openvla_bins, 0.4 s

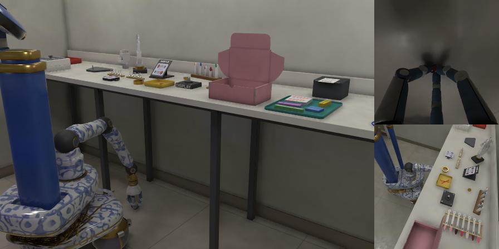R -316 504 2180, 6 96 27, 85 10 -52, 8, tips 0 -19 147, 7 4 147, -7 4 147. Base. Camera 1153, -1 -95 -30

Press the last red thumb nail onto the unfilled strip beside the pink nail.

129 129 128 128 128 128 12 128 128 128 128 128 128 128 128 128 128 128 128
